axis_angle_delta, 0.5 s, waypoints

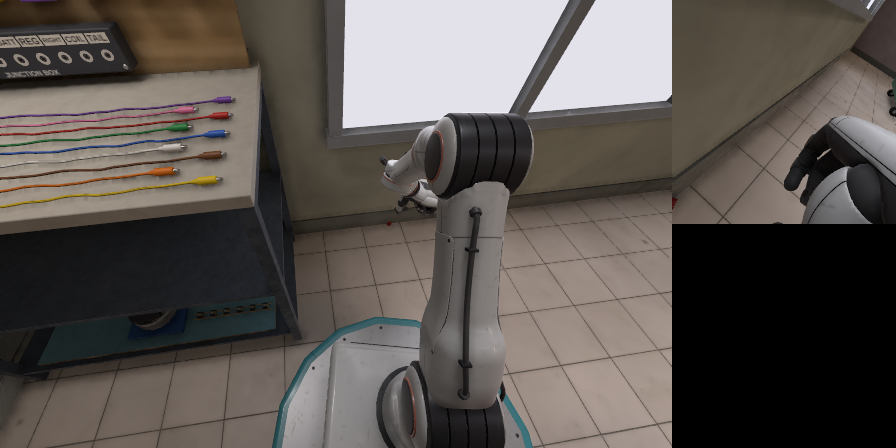R 699 -63 335, 13 5 -99, 42 -91 1, 24, tips 23 33 155, 24 95 157, 9 62 105, -14 57 94, -30 56 85. Base. Head 5 52. Camera 16 163 1088, 61 5 -79, 9 -100 0

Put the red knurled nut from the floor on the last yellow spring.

position: 5.3 -0.4 -10.3; rotation: 0.23 -0.78 0.58 5.9; gripper: 1.7; thumb: 0.1 0.5 -0.1; index: 0.1 -0.3 -0.2; middle: 0.0 0.0 -0.2; ring: 0.0 0.1 -0.2; little: 0.1 0.0 0.0
base: 0.0 0.0 0.0
head: -0.1 0.0
